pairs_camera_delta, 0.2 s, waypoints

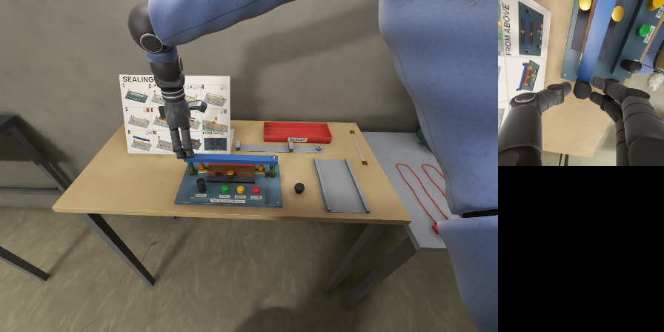R -206 -59 714, 0 73 69, 15 68 -72, 32, tips 0 -28 176, 15 27 178, -15 27 177. Base. Head -4 43. Camera 576, 0 -72 -69

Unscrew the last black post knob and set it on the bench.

position x=+0 y=+1 z=+0 rotation rx=+0.0 ry=+18.3 rz=+16.8 grip=-1 index index_x=+0 index_y=+0 index_z=+1 middle middle_x=+0 middle_y=+0 middle_z=+0 | base forward=+0 left=+0 turn_left=+0.0
